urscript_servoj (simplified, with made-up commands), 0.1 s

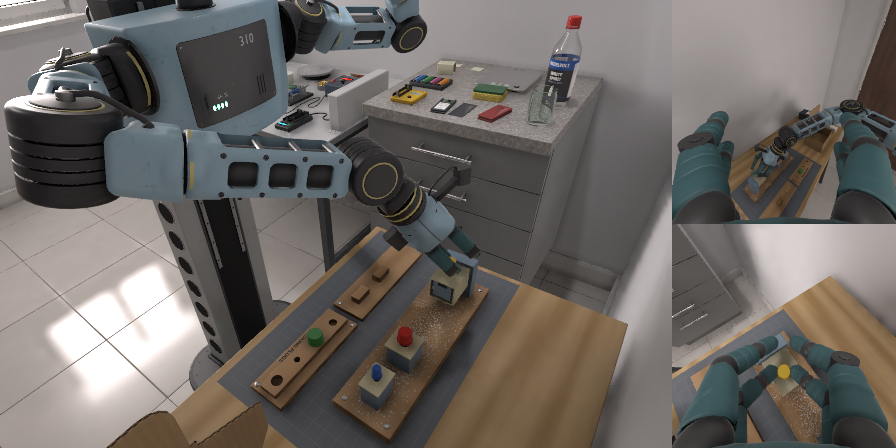R joints 98 32 -111 93 -89 34 -83, 573 -9 116, 36 52 -78, 82 -58 0, 11, tips 18 -13 131, 19 14 131, -19 14 131, -19 -14 131. L joints 52 65 7 143 -81 59 -61, 343 117 514, 60 -79 -9, -79 -61 4, 112, tips 19 66 131, 19 -66 131, -19 -66 131, -19 66 131. Torso joints 711. Base. Camera 748 -482 534, -53 61 -59, 79 61 -7
right: servoj([1.7072, 0.5607, -1.9296, 1.6243, -1.5475, 0.5997, -1.4487])
right: rq_move(230)
right: set_thumb([0.018, -0.013, 0.131])
right: set_index([0.019, 0.014, 0.131])
right: set_middle([-0.019, 0.014, 0.131])
right: set_ring([-0.019, -0.014, 0.131])
left: servoj([0.9096, 1.1295, 0.1270, 2.5022, -1.4086, 1.0359, -1.0696])
left: rq_move(0)
left: set_thumb([0.019, 0.066, 0.131])
left: set_index([0.019, -0.066, 0.131])
left: set_middle([-0.019, -0.066, 0.131])
left: set_ring([-0.019, 0.066, 0.131])
set_torso([0.711])
set_base([0.000, 0.000, 0.0000])

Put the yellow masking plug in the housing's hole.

right: servoj([1.6963, 0.5511, -1.9345, 1.6141, -1.5591, 0.5877, -1.4427])
right: rq_move(229)
right: set_thumb([0.018, -0.014, 0.131])
right: set_middle([-0.019, 0.010, 0.129])
right: set_ring([-0.019, -0.010, 0.130])
